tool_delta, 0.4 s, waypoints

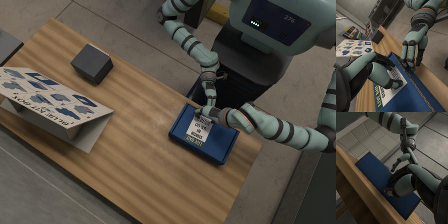R 193 835 270, -7 64 -76, -6 -77 -64, 16, tips 13 25 104, 17 54 105, 3 54 105. L 172 789 226, -3 100 -5, 87 0 -50, 40, tips 14 -13 104, 18 -66 105, 4 -65 105. Base. Camera 1732, 4 95 30, 100 -4 0

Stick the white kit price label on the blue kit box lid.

R500500500500500500501t501500500i500500500m500500500 L500500488500501500499t499500500i499500500m500499500 B500500500
